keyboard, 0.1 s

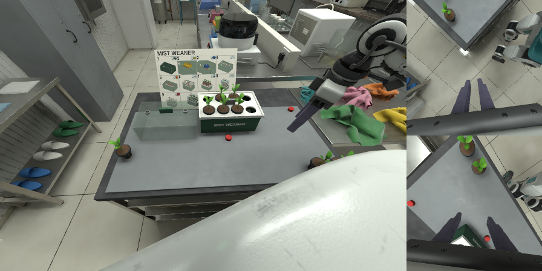R 328 342 334, -8 99 8, -67 0 -74, 71. L -425 238 8, 0 100 0, 83 0 -56, 20. Base. Head -23 52. Camera 529, 0 78 62, 100 0 0

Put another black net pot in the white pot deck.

R> d18 f5 s14 j1
